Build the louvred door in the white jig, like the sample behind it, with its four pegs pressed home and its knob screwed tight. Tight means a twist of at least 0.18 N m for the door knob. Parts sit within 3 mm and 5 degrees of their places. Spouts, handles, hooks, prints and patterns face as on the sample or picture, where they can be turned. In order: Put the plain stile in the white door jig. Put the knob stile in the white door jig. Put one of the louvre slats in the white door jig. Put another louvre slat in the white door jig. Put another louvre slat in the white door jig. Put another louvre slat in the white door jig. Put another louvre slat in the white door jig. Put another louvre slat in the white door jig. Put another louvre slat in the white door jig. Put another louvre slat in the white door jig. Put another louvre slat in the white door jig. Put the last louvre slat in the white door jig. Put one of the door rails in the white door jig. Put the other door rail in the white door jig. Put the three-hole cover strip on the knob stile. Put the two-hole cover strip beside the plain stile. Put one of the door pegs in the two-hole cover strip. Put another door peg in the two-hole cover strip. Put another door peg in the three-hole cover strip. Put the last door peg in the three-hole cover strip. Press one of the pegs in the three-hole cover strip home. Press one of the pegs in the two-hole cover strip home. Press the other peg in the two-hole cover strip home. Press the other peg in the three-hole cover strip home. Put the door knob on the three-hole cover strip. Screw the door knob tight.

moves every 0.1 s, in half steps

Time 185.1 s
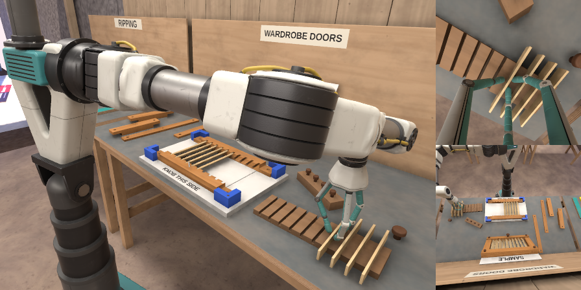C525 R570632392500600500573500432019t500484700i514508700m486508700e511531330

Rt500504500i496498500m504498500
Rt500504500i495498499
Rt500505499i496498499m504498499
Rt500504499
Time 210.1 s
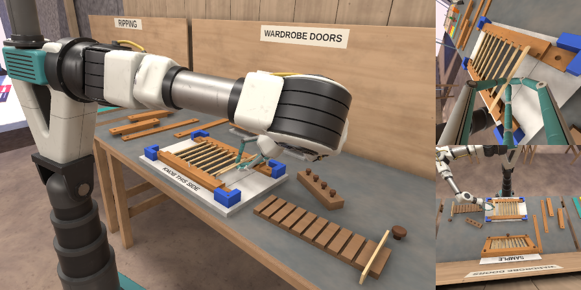C525 R513621462451570552548571449006t500489700i507504700m493504699e523536346

R498498498502500500500
R498502498505502497500
R497506496507504496500
R497508496507504494500
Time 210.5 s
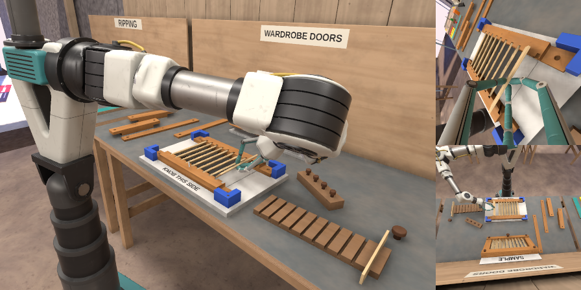C525 R513622462452569554548572450006t500489700i507504700m493504699e523536345

R497508496
R496506499504502497500
R494504499
R494502499500500500500
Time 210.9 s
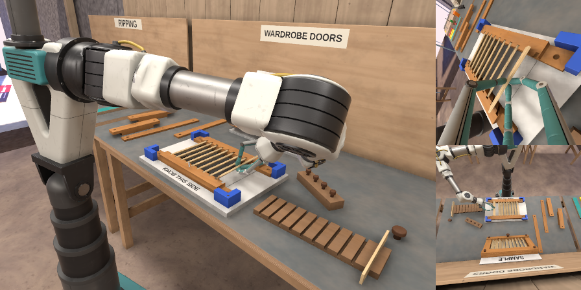C525 R513624462454569556549572451006t500489700i507504700m493504699e522536344

R496502499498500502500
R496502499496500503500
R498502500496500503500
R498502500496500503500
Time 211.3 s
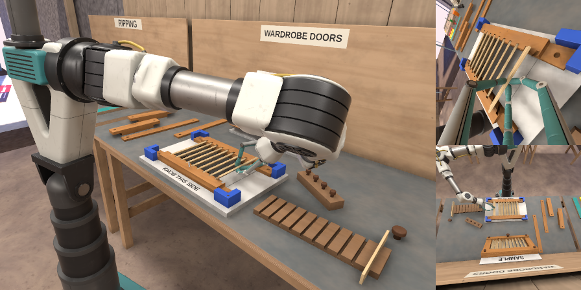C525 R513624462453569555548572450006t500489700i507504700m493504699e522536344

R496502503
R495504505
R493506508
R490510510
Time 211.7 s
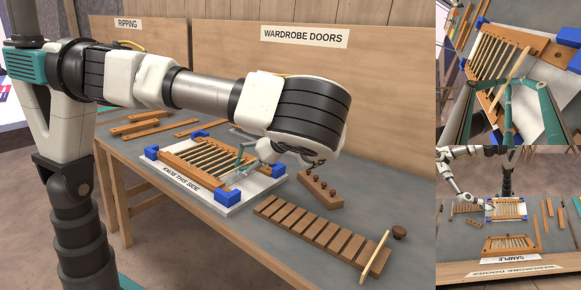C525 R512625463452569554547572449006t500489700i507504700m493504699e523536346

R486514513
R482516514
R483518516
R484516513
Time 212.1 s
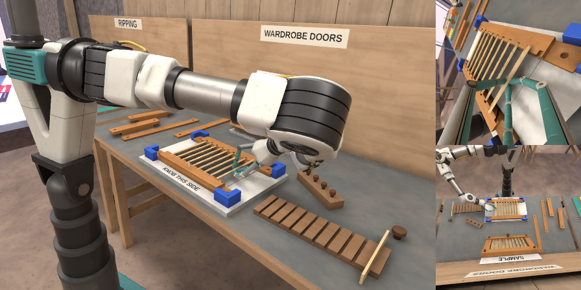C525 R510628465452569554547572449006t500489700i507504700m493504699e525537348

R486512511
R489508508
hold
R495500503
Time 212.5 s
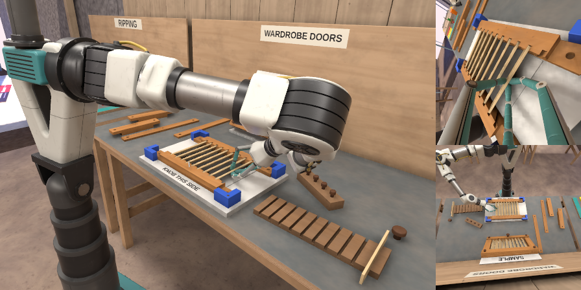C525 R509630467452569554547572449006t500489700i507504700m493504699e525538350

hold
hold
hold
Rt500502499i501500500m500501500
R498496498t500501500i501500500m500500501
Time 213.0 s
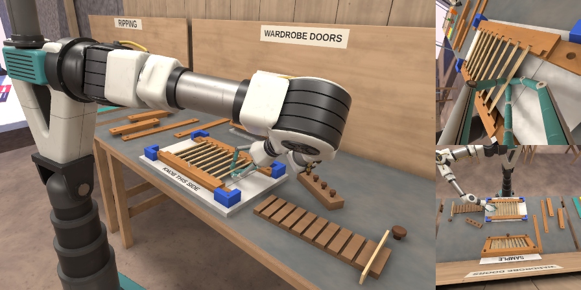C525 R509630467452569554547572449006t500489700i507504700m493504699e525538350

R501492494t500499500m499500500
R506482489i501500500
R514462481t500498500i502500500m498500500
R524444470t500498500i503501500m497501500
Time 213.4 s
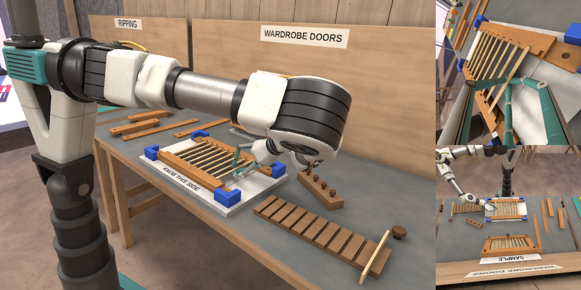C525 R510628465452569554547572449009t500487700i508505700m492505700e525537348

R541436451493498495500t500495500i506503500m494503500
R559440429488498490500t500496499i506503499m494503499e469490451
R577458406480496484500i504502500m496502500
R588476392477496480500m499501500
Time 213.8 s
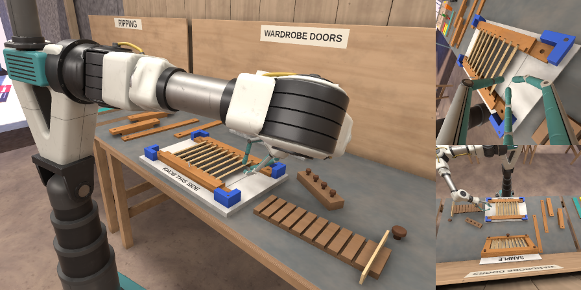C525 R521619453456575549552566446022t500482700i515508699m485508699e520535341

R594486382475496479500
R598490380473498479500t500501500
R599492377473498477500e477496470
R599492379473498477500e480502473
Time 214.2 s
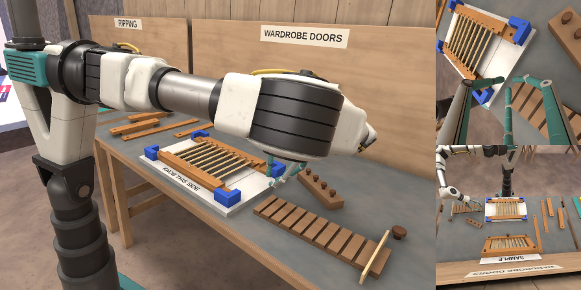C525 R538619433465586537560551438021t500483699i515508700m485509699e515533334

R598494380475496477500
R596494380475496477500
R596496380475496477500
R598494380475496477500
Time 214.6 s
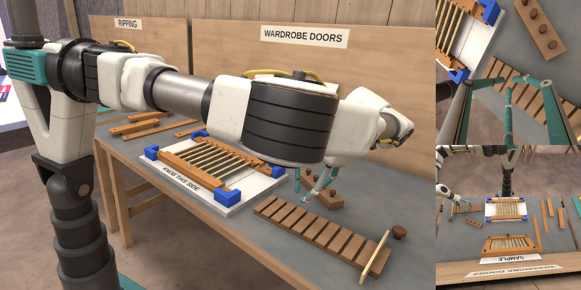C525 R555619413476594525567534434021t500483699i515508700m485509699e512532331

R597494378475496477500
R598494380474496475500e497498496
R598496380474498475500
R596496380474498475500
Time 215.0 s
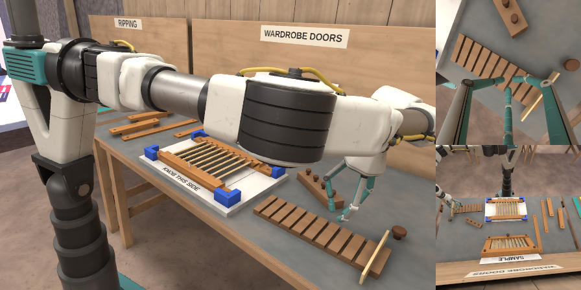C525 R570619395487598513571518432021t500483699i515508700m485509699e511531329

R591502385475498477500
R581508397477496478500
R558522427
R534532456490498490500
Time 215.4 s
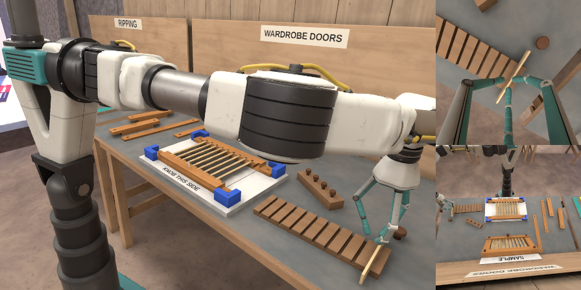C525 R586622377499600500573501432021t500483699i515508700m485509699e511530330

R514528479
hold
hold
hold
R496498501
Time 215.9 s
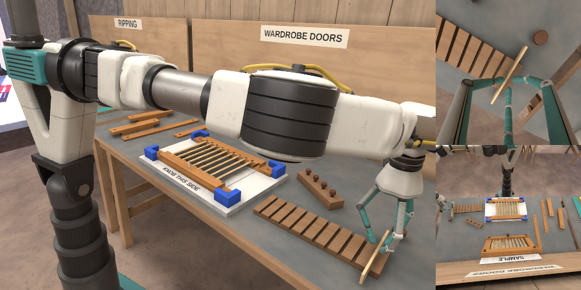C525 R588625375501600498573498432021t500483699i515508700m485509699e512530330

hold
R496504501
R496516503502502500500
R496530503504502499500e508510509
R496538503e510514510
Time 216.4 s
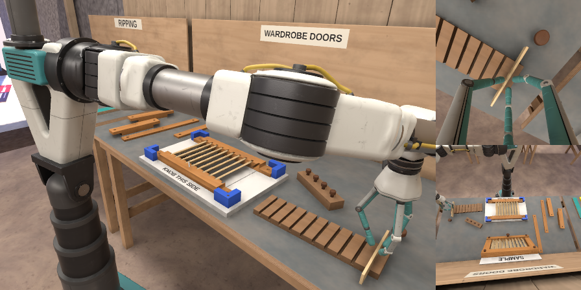C525 R588627375501600499573499432021t500483699i515508700m485509699e512531331

R496532501
R496518501
R496506499500500500500
hold
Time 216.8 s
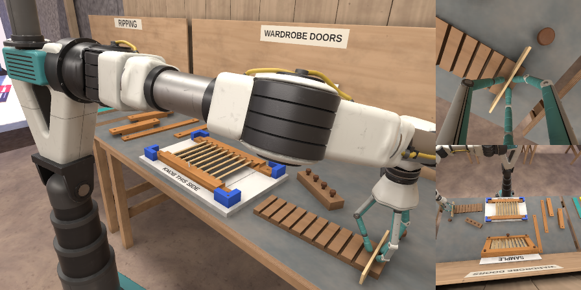C525 R588632375501600500573499431021t500483699i515508700m485509699e513532331

hold
Rt500502501i497499501m502498501
hold
Rt500503500i497498500m503498500
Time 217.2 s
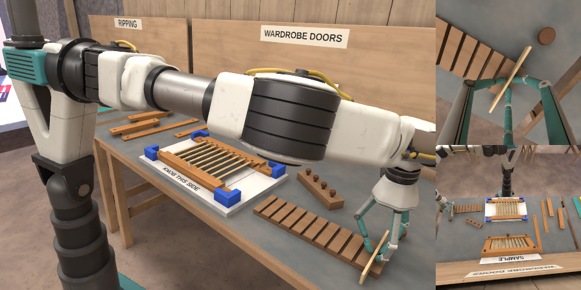C525 R588632375501600500573499431017t500485700i512508701m487507700e513532331

Rt500504499i496497499m504498499
Rt500504499i496497499m504498499
Rt500504500m504498500
Rt500503500i497498499
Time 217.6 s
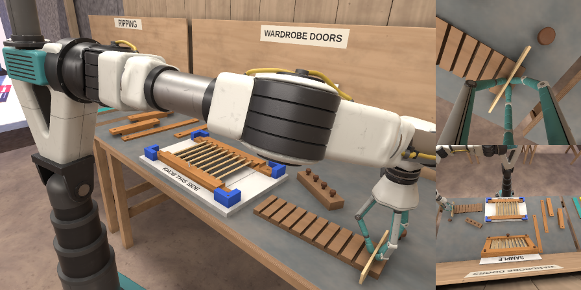C525 R588632375501600500573499431009t500489700i509505700m491506700e513532331

Ri496497499m503498500
Rt500504500m504497499
Rt500505499m504496498
Ri498497499m503496498
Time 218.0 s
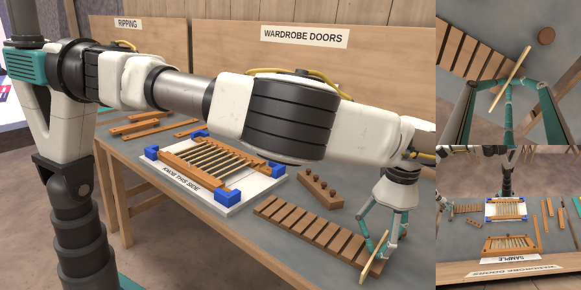C525 R588632375501600500573499431006t500489701i507505700m494505700e513532331

Rt500506498i498496499m501496498
Ri499496499m499496499
hold
R496484501
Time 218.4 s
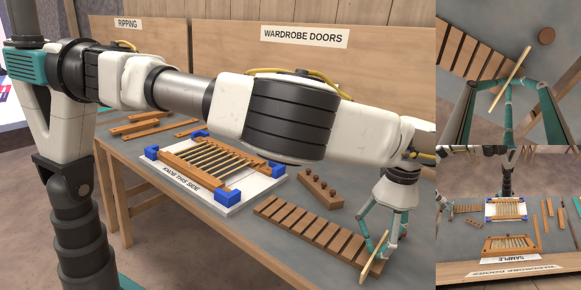C525 R588632375501600500573499431006t500490701i507505700m493505699e513532331

R496460501
R491430508502500502500
R480402521505500505500
R457406548510500510500
